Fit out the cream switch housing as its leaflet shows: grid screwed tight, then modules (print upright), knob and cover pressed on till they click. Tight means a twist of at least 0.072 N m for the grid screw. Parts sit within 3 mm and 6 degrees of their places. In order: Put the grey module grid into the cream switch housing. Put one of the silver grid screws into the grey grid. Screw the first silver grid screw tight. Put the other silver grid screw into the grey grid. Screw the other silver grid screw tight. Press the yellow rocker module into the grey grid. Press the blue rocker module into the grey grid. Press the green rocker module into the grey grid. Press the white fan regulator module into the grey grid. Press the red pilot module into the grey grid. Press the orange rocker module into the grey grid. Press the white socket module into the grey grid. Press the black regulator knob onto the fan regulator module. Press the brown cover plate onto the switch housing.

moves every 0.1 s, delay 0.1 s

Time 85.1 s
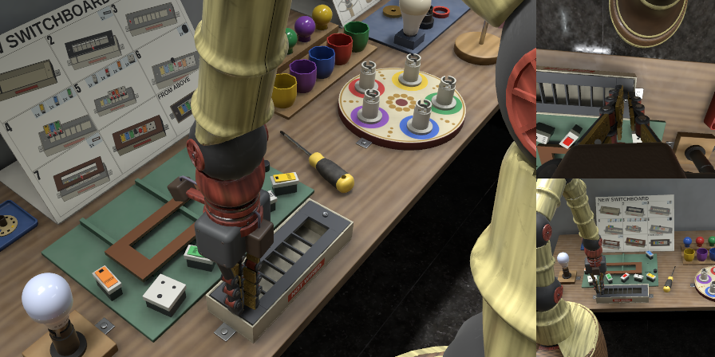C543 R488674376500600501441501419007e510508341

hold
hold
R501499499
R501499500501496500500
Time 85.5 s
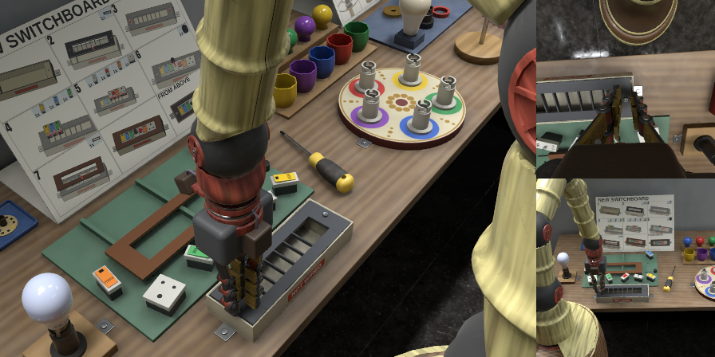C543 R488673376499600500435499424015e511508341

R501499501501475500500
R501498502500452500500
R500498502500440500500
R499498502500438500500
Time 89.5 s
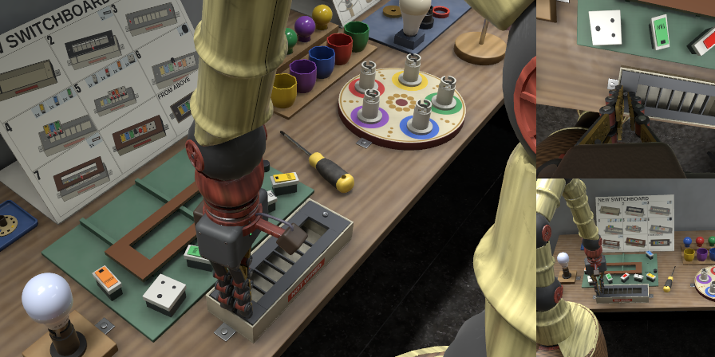C543 R488674376500600501555499584007e510508341

R498498498500556501500
R498498499500555501500
R498498499500550501500
R498498500500545501500
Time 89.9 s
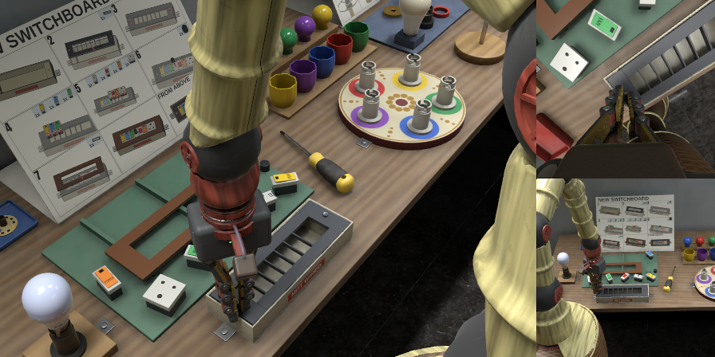C543 R487674375500600501598500520007e510508340

R498498500500542500500
R498498501500542500500
R499498501500542501500
R499498501500539501500
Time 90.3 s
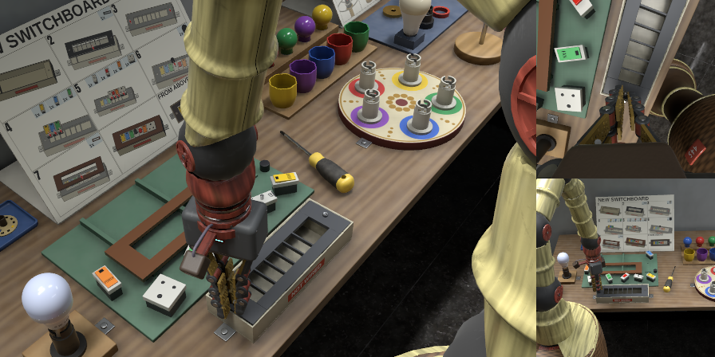C543 R486674375500600500591500459007e509509341

R500498501500525500500
R500498500500510500500
hold
hold
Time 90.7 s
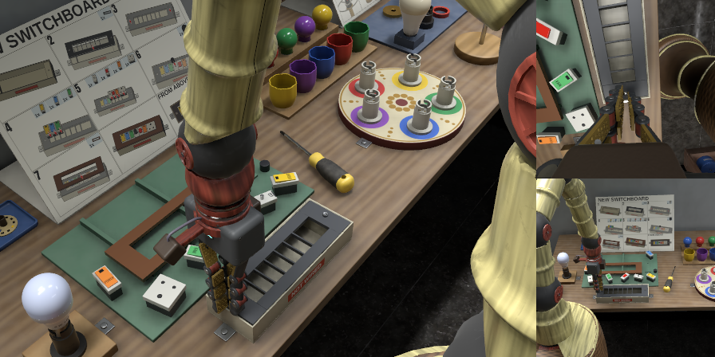C543 R485674375500600500570500429007e509509341

R501497500500501500510
R501497500500500500508
hold
hold
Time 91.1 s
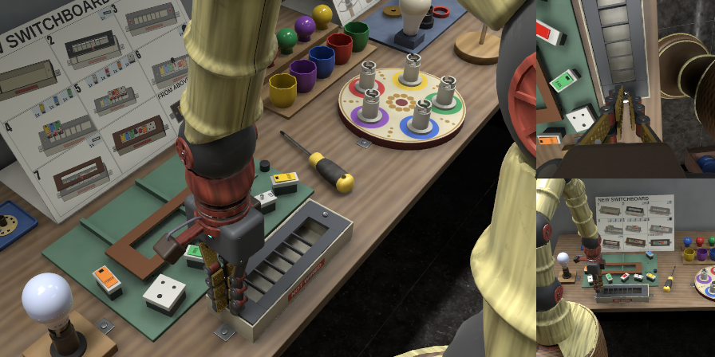C543 R485673376500600500570500429010e509509341

R501498499
hold
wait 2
R502492502500499500500
R503486506500497500540
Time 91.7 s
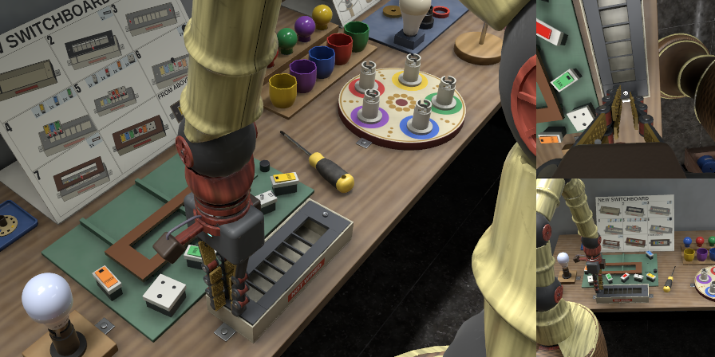C543 R485673375500600500570500429015e509508341

R505487516501493500540
R508495524500489500540
R510498533500486500540
R512498539500483500539
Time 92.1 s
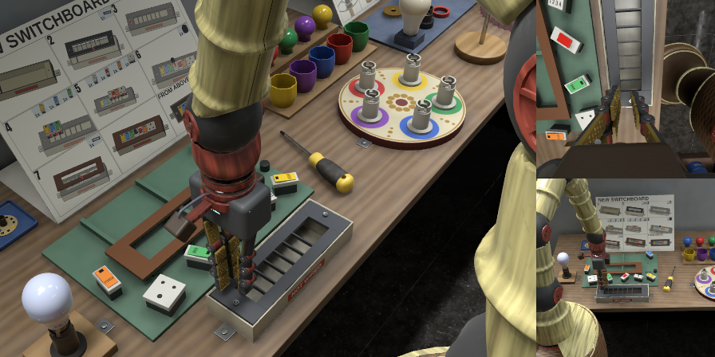C543 R488669383500600500578500437022e512507341

R512497541501482500500
R513497540501482500500
R512497539501482500500
R512496540501482500500
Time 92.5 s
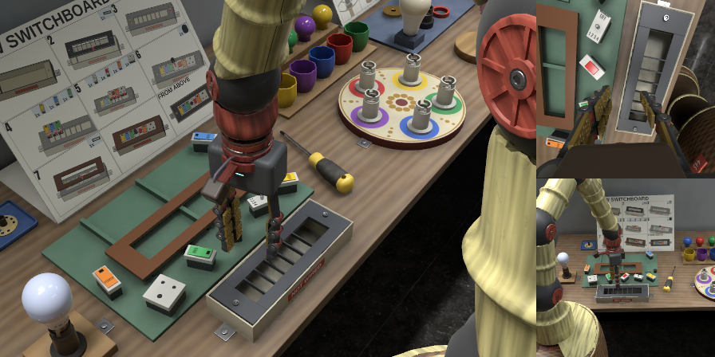C543 R493669400499600500591501459056e515510349

R512497539500482499500
R512497540501482499500
R511497540501482500500
R511497539501482500500
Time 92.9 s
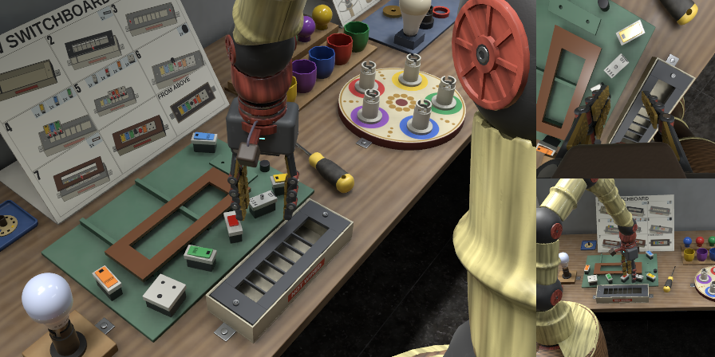C543 R498668417500600500599500484057e518514358

R512496539501482500500
R512497538501483500500
R510497536501484500500
R509498530501486500500
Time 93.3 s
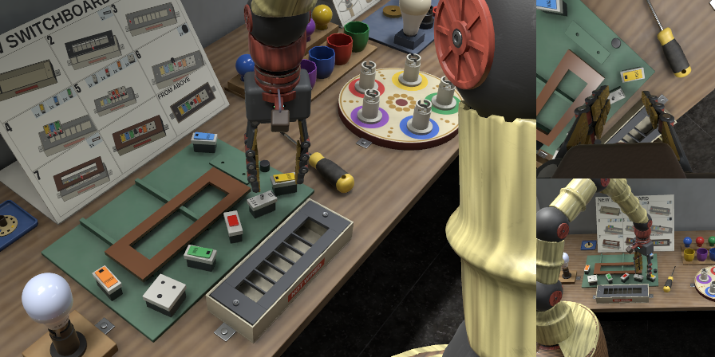C543 R503668433499600500600501509057e521518366

R506502520501490500500
R504505511501495499500
R501504504501498499500
R500500500
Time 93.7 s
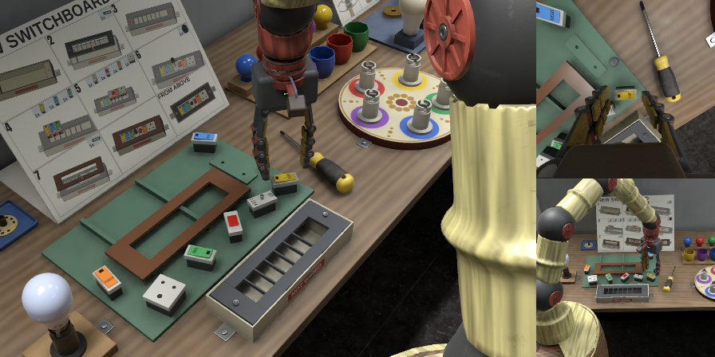C543 R506669441500600500598500522057e523523371

hold
hold
hold
hold
hold
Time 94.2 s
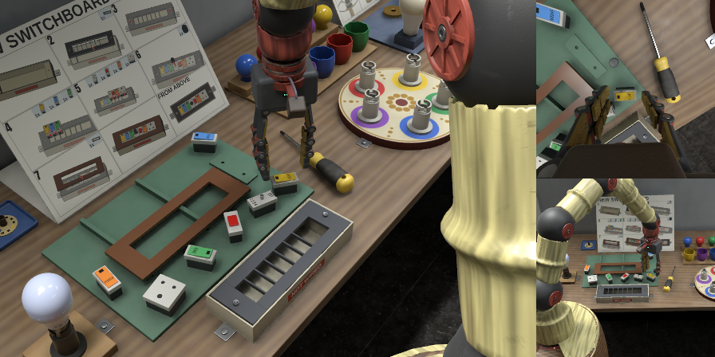C543 R506669441500600501598500522057e523523371

R499498498
hold
hold
hold
R500503499
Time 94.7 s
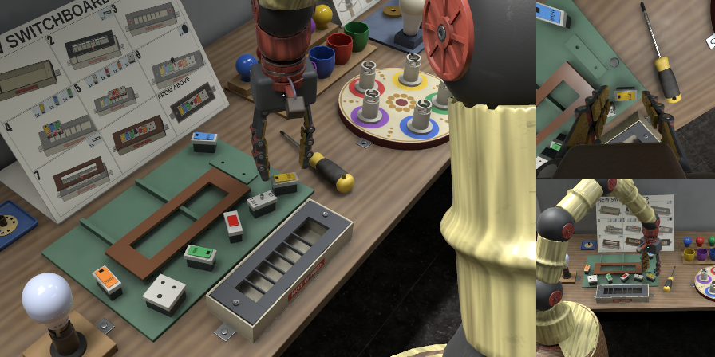C543 R505669441500600501598500522057e523523371

R500508499
R500511499
R500509499500500501480
R500506498
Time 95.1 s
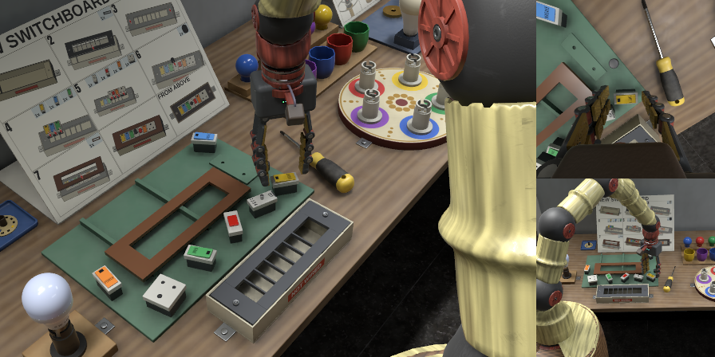C543 R505673442500600501598500522057e522525373

R501502498
R500499499
hold
hold
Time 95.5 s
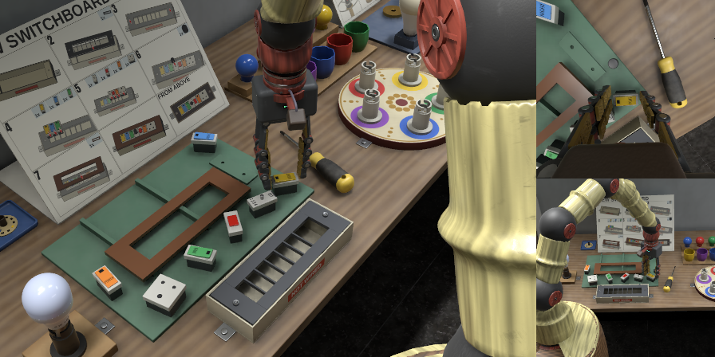C543 R505675441499600500598501522046e522526373

hold
hold
hold
R500487498500500500490
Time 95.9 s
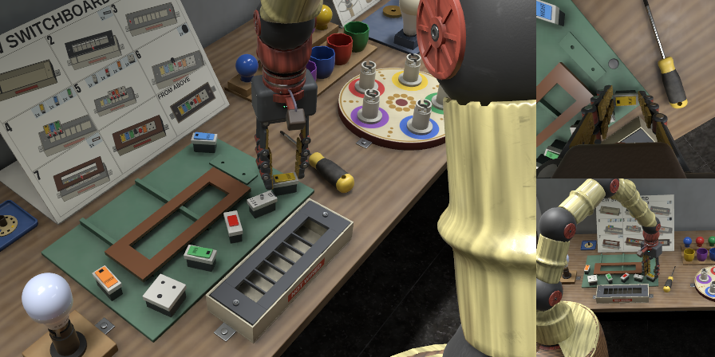C543 R505675441499600500598501522044e522527373

R500475496500501499500
R498468488501505500500
R496471478500509500500
R494482467500514500500
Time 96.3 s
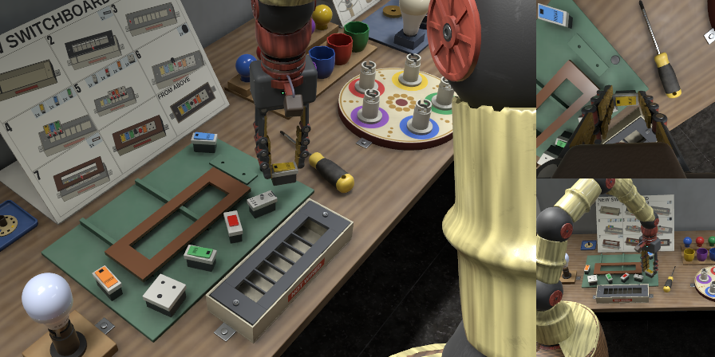C543 R505666439499600501598500517044e523521369

R492491461499517500500
R492498457499519500500
R492497457499519500500
R492498456499519500500
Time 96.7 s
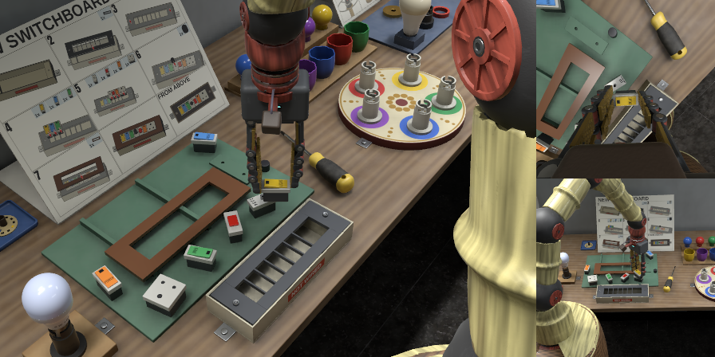C543 R501663423500600501600500493044e522513360

R492497456500519500500
R492498456500519500500
R492497457499519500500
R492498457499519500500
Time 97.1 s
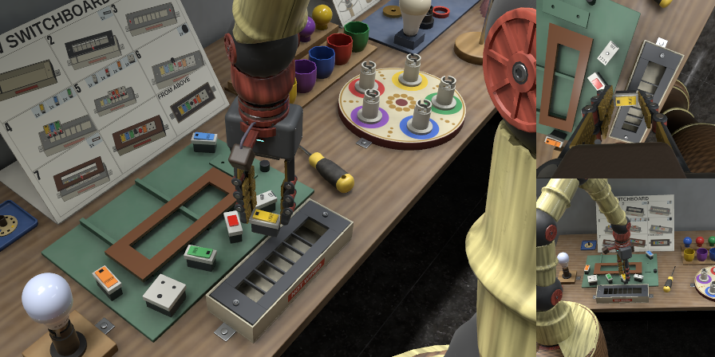C543 R498662405500600502594500466044e520508350

R492497458499518501500
R493498460499517501500
R494498465500516500500
R496502475500511500500
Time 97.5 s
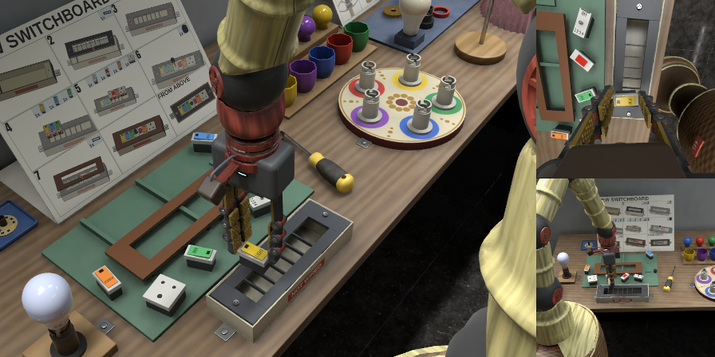C543 R494662389500600501582501443044e518503341

R497506485499506500500
R499505493499503501500
hold
hold
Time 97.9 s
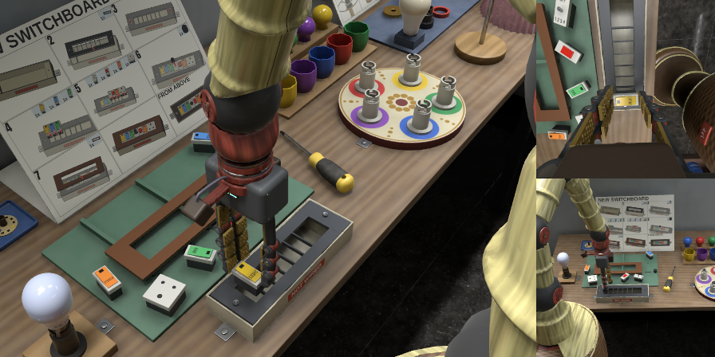C543 R492664383500600501577501436044e517503339

R502498499500500500500
R501500499
R500505500
R499510500
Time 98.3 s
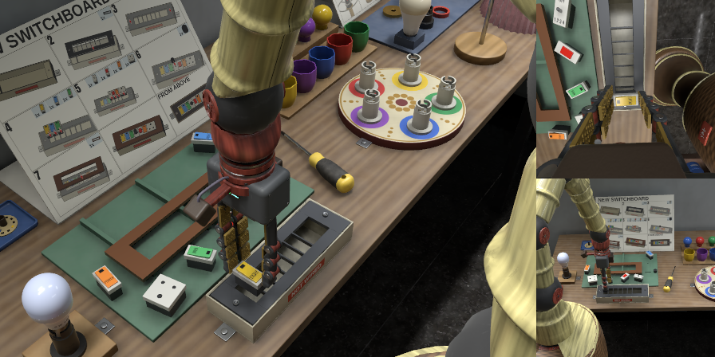C543 R493665383500600501577501436044e517503338

R500512500
R500512500
R501512499
R501513499
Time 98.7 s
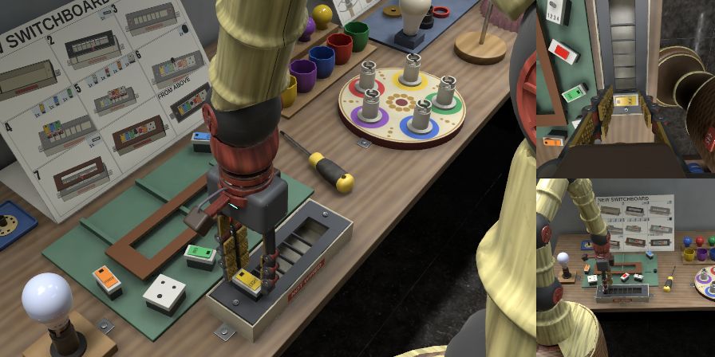C543 R492670383500600500577500436044e515506342

R501514499
R501515499
R501516499
R501509499
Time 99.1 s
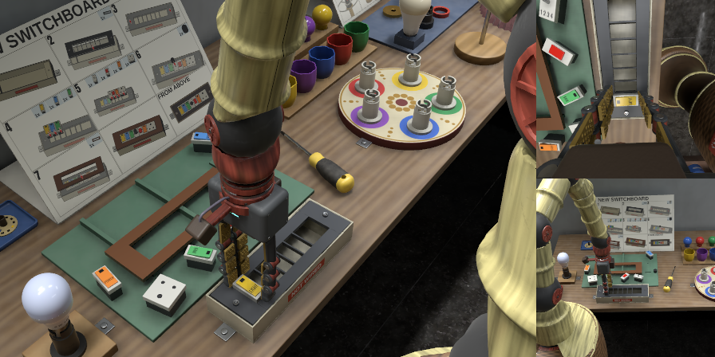C543 R492673383499600501577501436044e514509345

R501503499
R501498499
R501497499
hold
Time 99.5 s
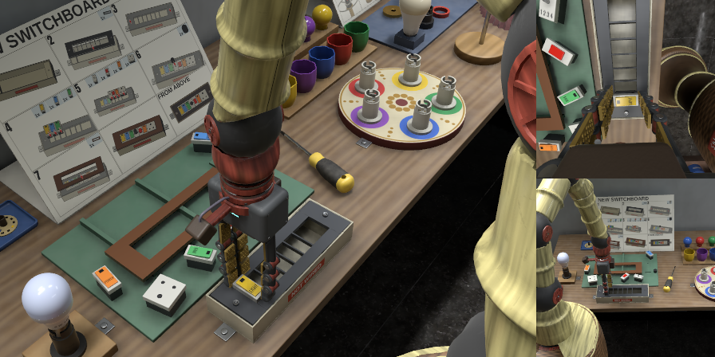C543 R492673383500600501577501436044e514509344

hold
R501497499500500500513
hold
hold
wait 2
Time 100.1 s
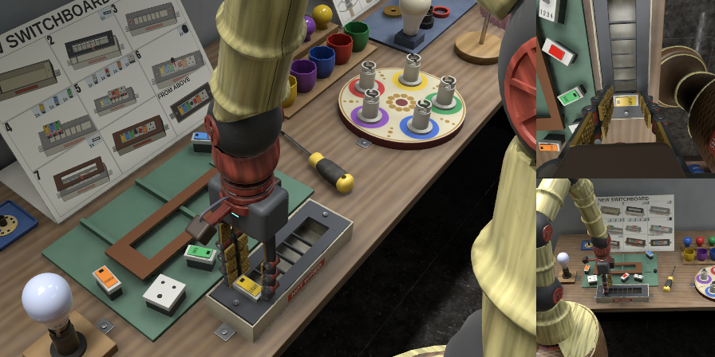C543 R492673383499600501577501436044e514509344

hold
R500499499
hold
hold
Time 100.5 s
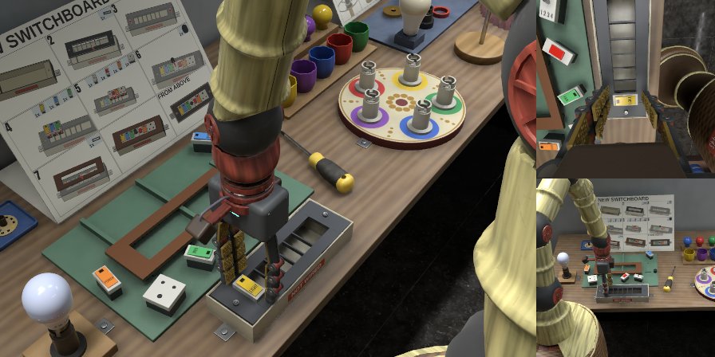C543 R492672383500600500577501436057e514508344

hold
R500490503
R499483508500499500500
R495485521500496500500
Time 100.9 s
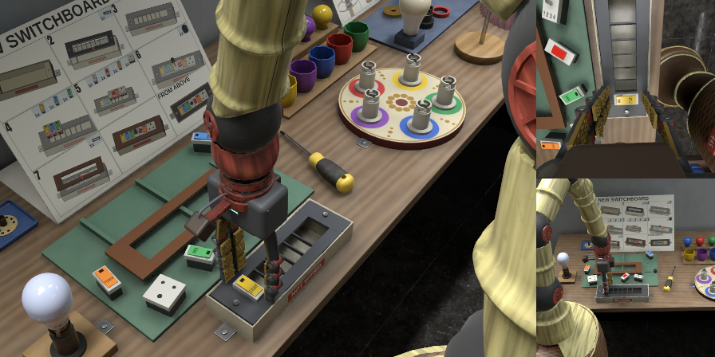C543 R492670384499600501577501436057e514508343

R492494532500493499500
R488498545500492500500
R486499551500491500500
R486498553500490500500
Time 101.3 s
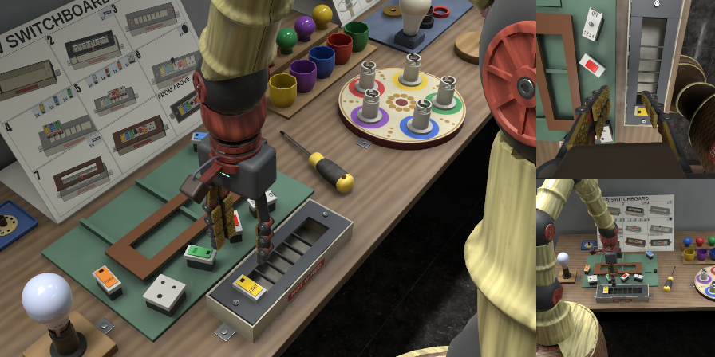C543 R488668399500600500583500444057e514509348

R487498552501489500500
R487497552501490500500
R487497552501490500500
R486498553501490500500
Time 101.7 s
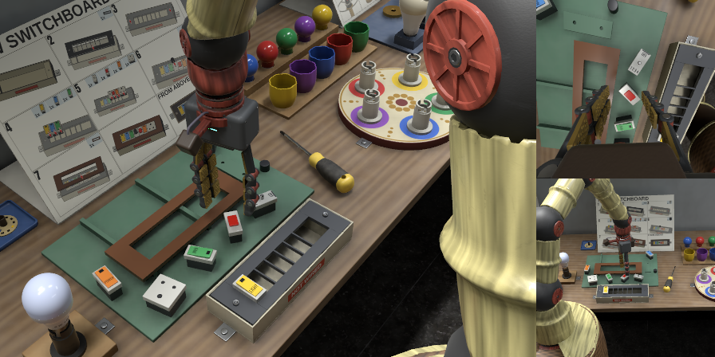C543 R483667421500600500590499457057e511516359

R486498553501490501500
R486498552501490501500
R486498552501490500500
R486498552501489500500
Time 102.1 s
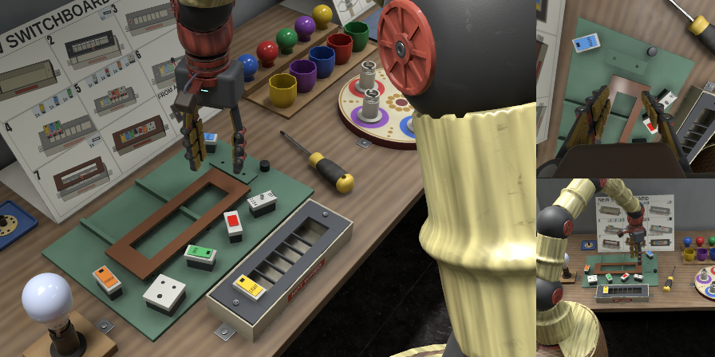C543 R478667444500600499596500471057e509526370

R486498551501490500500
R487498547501491501500
R489498541501492501500
R492501528502494500500
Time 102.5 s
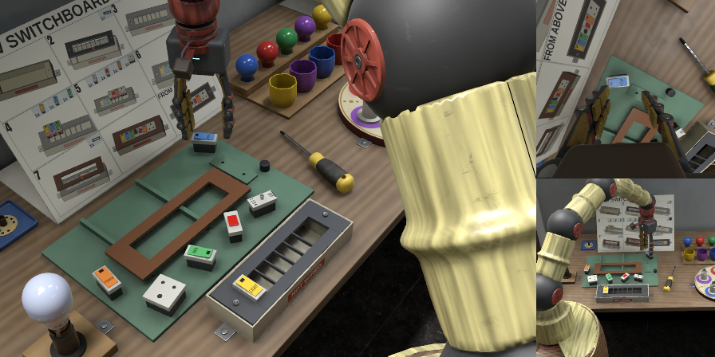C543 R472667465500600499599500484057e506540381

R495505515502497500500
R497505504
R499500501
hold
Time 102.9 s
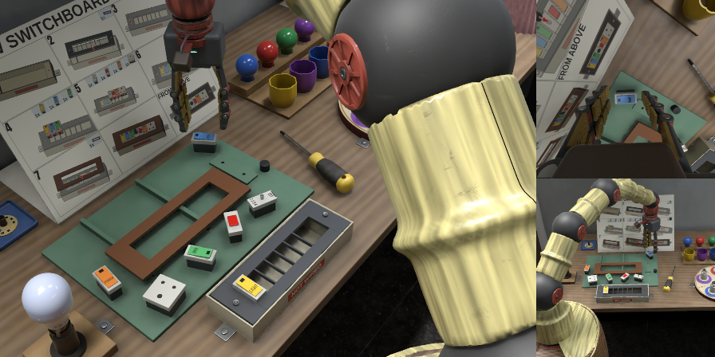C543 R470669471500600500599500488057e505547386

hold
R501503498
R500508498500499501500
R500511498
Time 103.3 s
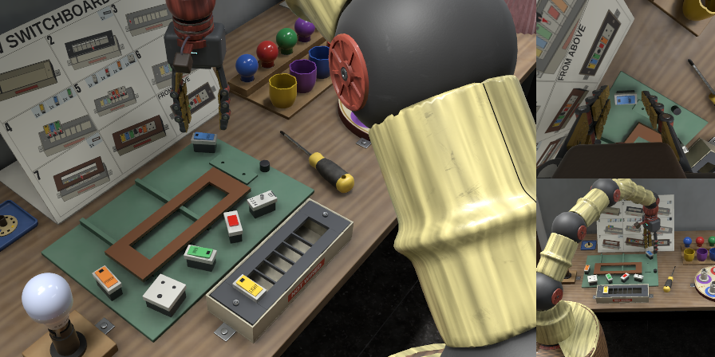C543 R471670471500600501599500488057e505548386

R500509499500500500480
R501505499
R500502498
hold
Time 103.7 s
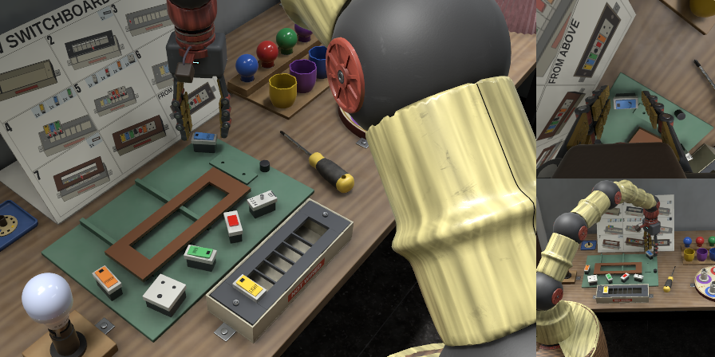C543 R471674472500600500599500489057e505550387

R500499498
hold
hold
hold
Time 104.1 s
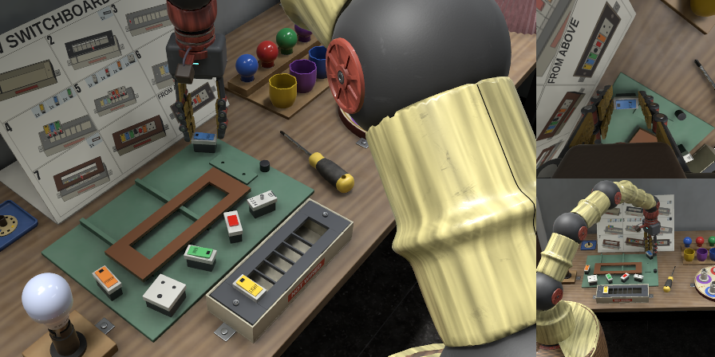C543 R471675471500600500599500489045e504551387

hold
R501487498
R502476495501501500490
R505470485501503500500
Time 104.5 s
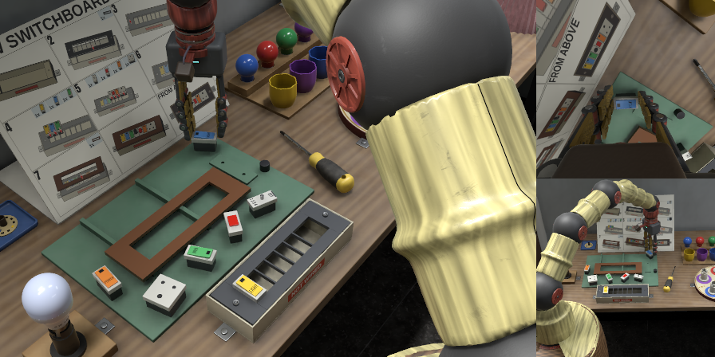C543 R471672471500600500599500489044e505550387

R509474472500505500500
R513483459499507500500
R516490452499509500500
R517496447499511500500
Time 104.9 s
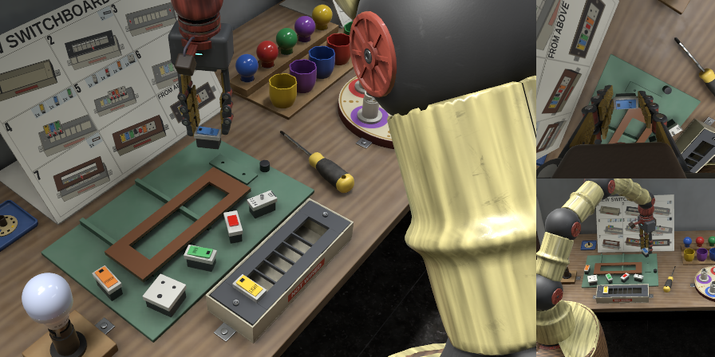C543 R475664459499600501598501481043e507536379

R517497447499511500500
R518497447499511499500
R518497447499510499500
R518496447499510500500
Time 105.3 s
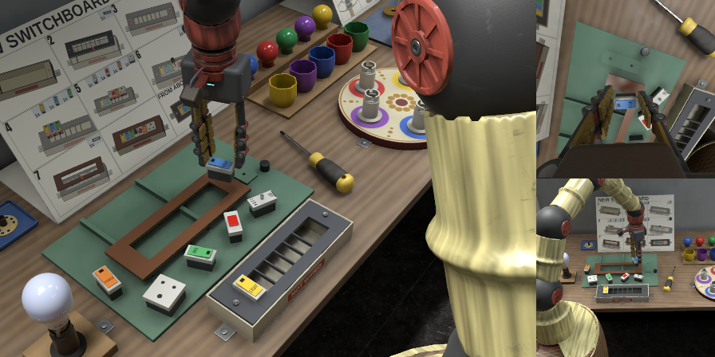C543 R482663437500600501594501465043e511522368

R518497447499511500500
R518497447499511500500
R518497447499510499500
R518496447499510499500
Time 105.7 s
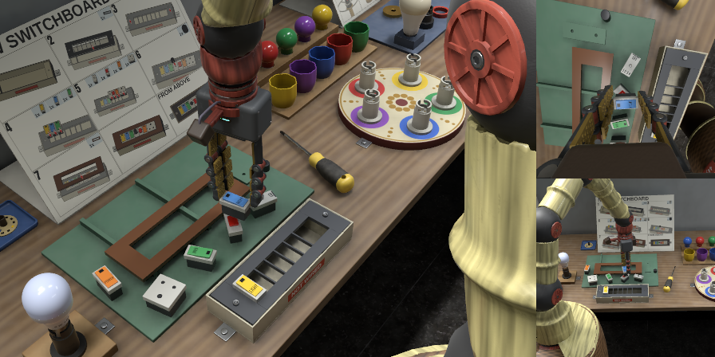C543 R488663416499600501588501452043e515513356

R517497448500510500500
R516497452500510500500
R514498458499509500500
R510502471499506500500
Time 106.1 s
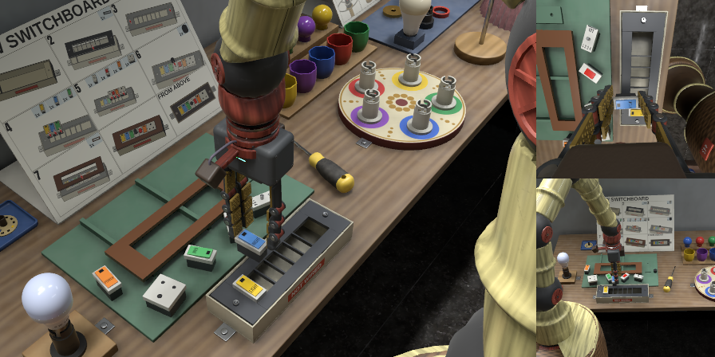C543 R495662395500600502580501440043e518505344

R506506483499503500500
R503505493
hold
hold
